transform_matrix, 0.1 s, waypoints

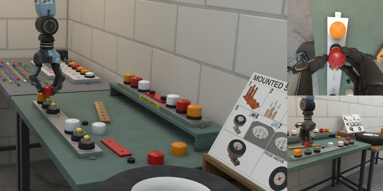R 536 296 960, 1 0 -100, 97 -26 1, 49, tips 0 -32 174, 30 26 176, 0 41 179, -30 24 176. Camera -478 -1518 1448, 64 73 -24, 76 -65 5
matrix: 0.257 0.966 0.005 0.536 0.966 -0.257 -0.001 0.296 0.001 0.005 -1.000 0.960; gripper: 0.049; thumb: 0.000 -0.032 0.174; index: 0.030 0.026 0.176; middle: 0.000 0.041 0.179; ring: -0.030 0.024 0.176

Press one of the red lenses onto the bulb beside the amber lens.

matrix: 0.257 0.966 0.000 0.533 0.966 -0.257 0.001 0.293 0.001 -0.001 -1.000 0.948; gripper: 0.035; thumb: 0.000 -0.002 0.163; index: 0.030 0.013 0.173; middle: 0.000 0.007 0.169; ring: -0.030 0.013 0.173
